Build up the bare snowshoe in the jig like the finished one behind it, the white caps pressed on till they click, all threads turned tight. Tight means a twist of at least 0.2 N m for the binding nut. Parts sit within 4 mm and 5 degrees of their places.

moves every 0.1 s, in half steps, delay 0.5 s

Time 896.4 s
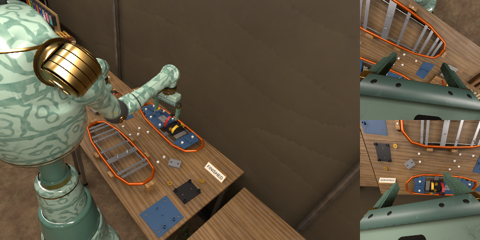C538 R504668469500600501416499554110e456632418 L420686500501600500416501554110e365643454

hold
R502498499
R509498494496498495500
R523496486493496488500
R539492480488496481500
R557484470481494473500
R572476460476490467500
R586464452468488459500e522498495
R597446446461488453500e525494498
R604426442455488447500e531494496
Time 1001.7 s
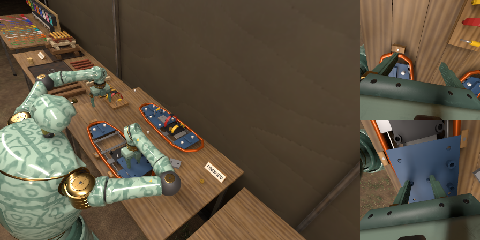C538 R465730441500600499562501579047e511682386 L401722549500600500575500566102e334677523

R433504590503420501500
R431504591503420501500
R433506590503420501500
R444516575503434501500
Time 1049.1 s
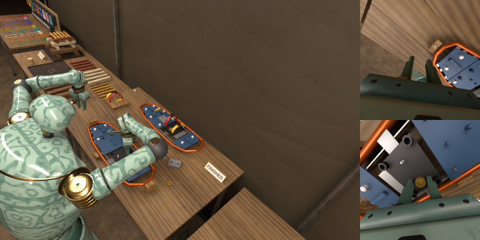C538 R455742469500600500453501588033e498670412 L376722532500600501593501463029e307684515

R500498500500436500500
R500498500500476500500
hold
hold
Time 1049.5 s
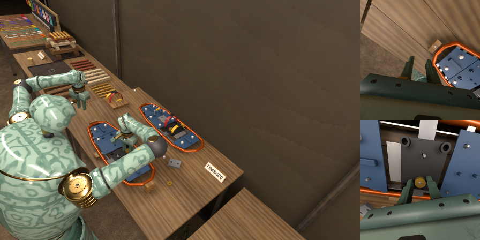C538 R455742469500600500404500528033e497668412 L376722532500600501593501463029e307684515

R499500498500500500467
hold
hold
hold
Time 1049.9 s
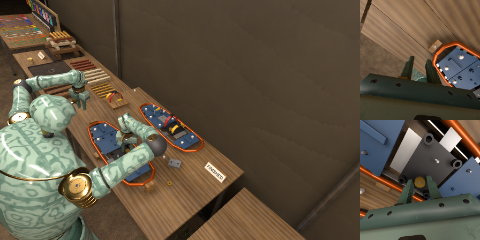C538 R455742469500600500400500499033e496667412 L376722532500600501593501463029e307684515

R499500498500508500500
R499500498500546500500
R499500498500584500500
R499500498500606500500
R499500498500610500500
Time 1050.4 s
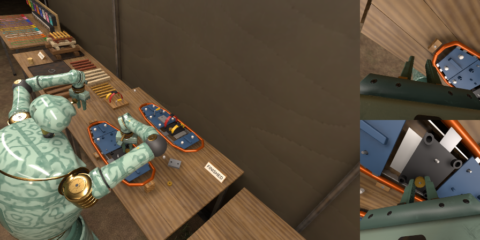C538 R455742469500600500400500499025e496667412 L376722532500600501593501463029e307684515

R499500498500610500500
R499500498500608500500
R499500498500610500500
R499500498500612500500e509526496
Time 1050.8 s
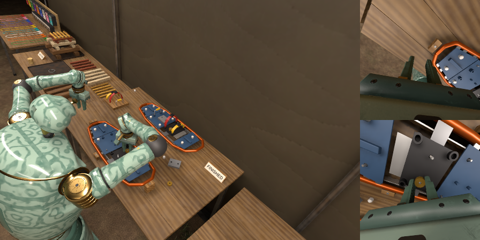C538 R455742469500600500408500539025e497668412 L376722532500600500593501463029e307684515

R501500497500610500500
R501500497501608502500
R501500497501610502500
R501500497500610500500
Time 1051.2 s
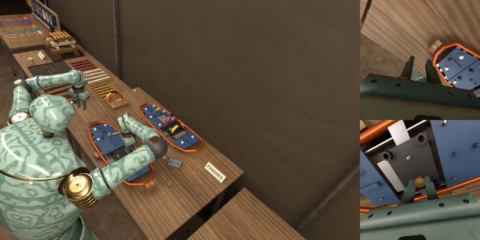C538 R455742469500600500464500593025e498671412 L376722532500600500593501463029e307684515

R501500497498610501500
R500500496498610501500
R500500496500610500500
R500500496500610500500
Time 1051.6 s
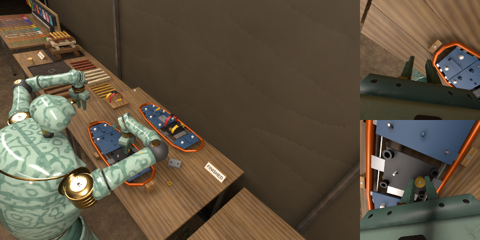C538 R455742469500600500542500591025e499676411 L376722532500600500593501463029e307684515

R500500496498608501500
R500500496498610501500
R500500496498610501500
R500500496500610500500
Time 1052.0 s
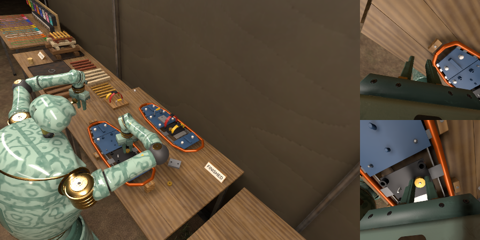C538 R455742469500600500595500532025e500680411 L376722532500600500593501463029e307684515

R498500496500610500500
R498500496500610500500
R498500496500610500500
R500502496501610502500
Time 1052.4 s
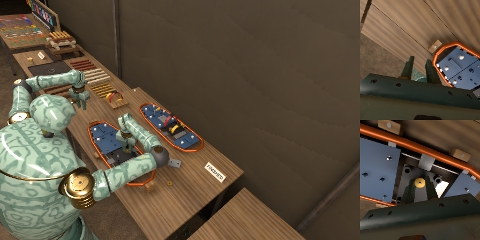C538 R455742469500600500589500455025e500684411 L376722532500600500593501463029e307684515

R500502496501610502500
R500502496498610501500
R498502496498610501500
R498502496498610501500
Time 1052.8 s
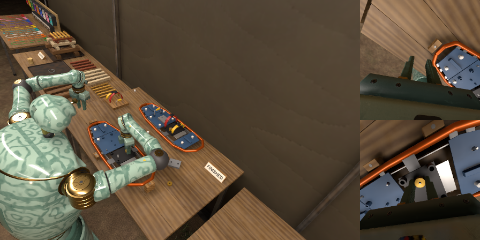C538 R455742469501600501529500404025e500689412 L376722532500600500593501463029e307684515

R498502496500608500500e494538500
R500502496500602500500
R500502496500566500500
R500502496498526501500
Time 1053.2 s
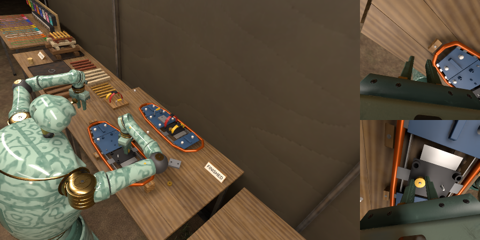C538 R455742469501600500451501413025e500695412 L376722532500600500593501463029e307684515

hold
hold
R501502497500498500510
R501502497500498500508
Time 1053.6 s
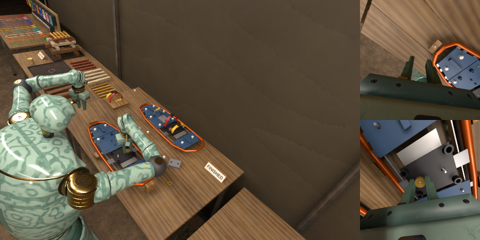C538 R455742469501600500405501469025e498701412 L376722532500600500593501463029e307684515

hold
R499498498
R497498499500494500500
R499498498500458500500
